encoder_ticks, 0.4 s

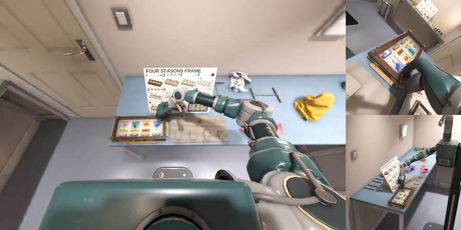R joints 55 27 -85 84 91 -52 -57, 444 50 832, -1 -1 -100, -22 97 0, 0, tips 18 47 119, 23 57 123, 8 64 125, -10 40 59, -21 40 53. Torso joints 793. Base. Head 0 62. Camera 112 -5 1496, 47 0 -88, 0 -100 0
2670,2354,1079,3007,3084,1451,1397,0,18,47,119,23,57,123,8,64,125,-10,40,59,-21,40,53,793,0,0,2048,2048,2753

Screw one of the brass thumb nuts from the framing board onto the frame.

2631,2409,1077,3131,2750,1584,1927,16,15,31,124,24,62,126,6,62,125,-10,41,65,-21,39,59,793,0,0,2049,2048,2753
